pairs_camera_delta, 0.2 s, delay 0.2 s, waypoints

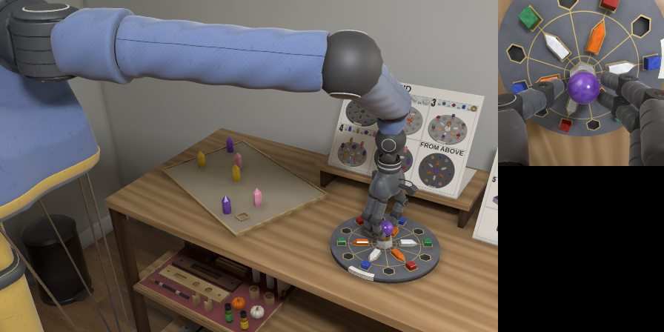R 378 163 1515, 7 88 48, -78 35 -52, 47, tips 0 -35 177, 15 35 178, -15 35 179. Base. Camera 981, -7 -87 -48

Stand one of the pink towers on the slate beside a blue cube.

position x=+0 y=-2 z=-1 rotation rx=+0.0 ry=-0.4 rz=-0.3 grip=+5 thumb thumb_x=+0 thumb_y=-4 thumb_z=+0 index index_x=+0 index_y=+2 index_z=+0 middle middle_x=+0 middle_y=+2 middle_z=-1 | base forward=+0 left=+1 turn_left=+0.0
